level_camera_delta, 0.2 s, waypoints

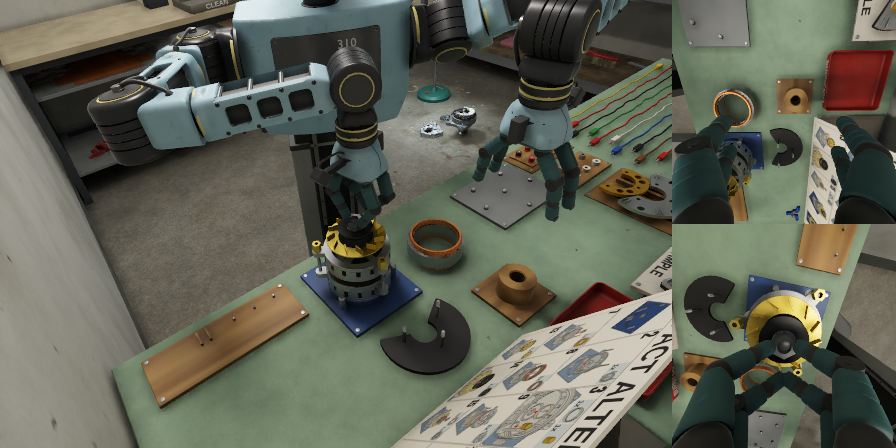R 3 446 548, 0 100 0, -74 0 67, 16, tips 19 -16 130, 19 17 131, -19 4 126, -19 -4 126. L 238 393 516, 0 100 0, 58 0 -81, 108, tips 19 62 131, 19 -62 132, -19 -62 132, -19 62 131. Base. Camera 611, -6 65 76, 100 9 0

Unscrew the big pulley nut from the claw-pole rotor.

R489499505500423500485t500536476i500450454m500463465r500537465 L500500500500500500501t500500500i500500500m500500500r500500500 B500500500
